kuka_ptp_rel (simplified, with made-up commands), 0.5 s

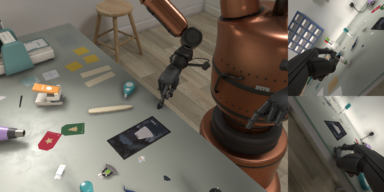R joints 58 70 28 139 -1 -72 -60, 370 -207 0, 17 -1 -99, 98 -9 17, 0, tips 28 66 80, 24 87 103, 5 34 54, -8 31 49. L joints -39 56 -55 133 147 60 -153, 485 130 153, 31 -11 -95, -89 33 -33, 0, tips 28 -66 80, 24 -92 102, 4 -34 54, -8 -31 49. Torso joints 201. Camera 1056 185 643, -63 -45 -63, -58 81 0

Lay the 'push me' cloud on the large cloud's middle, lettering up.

R: PTP_REL {A1 -0.40, A2 -1.75, A3 0.94, A4 1.52, A5 1.52, A6 -0.16, A7 0.18}
